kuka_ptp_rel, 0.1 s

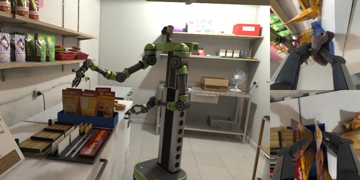R joints 7 55 62 25 -74 117, 854 -296 1161, 36 -22 -91, -64 -76 -7, 38, tips 0 -28 146, 12 27 147, -12 26 146. L joints -80 -17 108 -51 -83 49, 342 -94 940, 93 -37 -7, 10 43 -90, 0, tips 0 11 145, 12 -7 147, -12 -5 147. Torso joints 680. Base. Camera 1457 1576 1477, -55 -82 -17, -83 55 6

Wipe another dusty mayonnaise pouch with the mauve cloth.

R: PTP_REL {A1 -0.08, A2 -0.76, A3 -0.59, A4 -0.07, A5 1.29, A6 -0.56}
R: GRIP(29.8)
L: GRIP(0.0)
